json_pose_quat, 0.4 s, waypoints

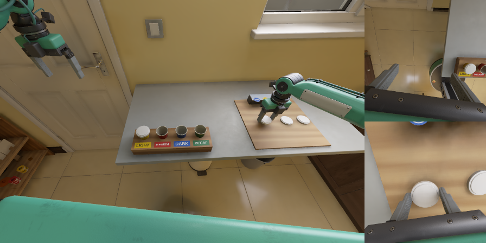R 646 -372 43, 0 -1 -100, 23 -97 1, 59. L 544 464 311, 0 0 -100, 0 -100 0, 110. Base. Camera 132 7 580, 65 6 -76, 9 -100 0
{"right": {"position": [0.646, -0.372, 0.043], "rotation": [0.005, 0.993, 0.117, 0.001], "gripper": 0.059}, "left": {"position": [0.544, 0.464, 0.311], "rotation": [0.000, 1.000, 0.000, -0.001], "gripper": 0.110}, "base": [0.000, 0.000, 0.000]}

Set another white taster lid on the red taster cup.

{"right": {"position": [0.606, -0.230, 0.076], "rotation": [0.001, 0.993, 0.117, 0.001], "gripper": 0.057}, "left": {"position": [0.544, 0.465, 0.310]}}
